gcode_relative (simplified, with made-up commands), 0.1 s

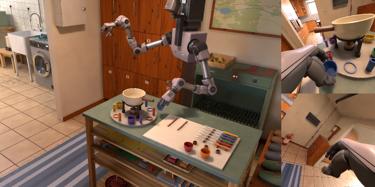R 644 -405 500, 46 -2 -89, 89 9 45, 30, tips 15 25 125, 22 69 125, 5 70 125, -11 40 66, -27 38 59. L 436 341 87, 25 -30 -92, -83 -55 -4, 49, tips 15 -14 125, 23 -79 125, 5 -79 125, -12 -42 56, -28 -40 51. Base. Camera 1302 1792 931, -39 -82 -41, -91 42 3

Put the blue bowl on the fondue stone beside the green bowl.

T2 G91 G1 X13.1 Y-17.1 Z-0.1 A-0.3 B-0.3 C-0.8 S34.9
T2 M100 (thumb) 1.2 -0.3 0.5
T2 M100 (ring) -0.2 -1.3 -1.0
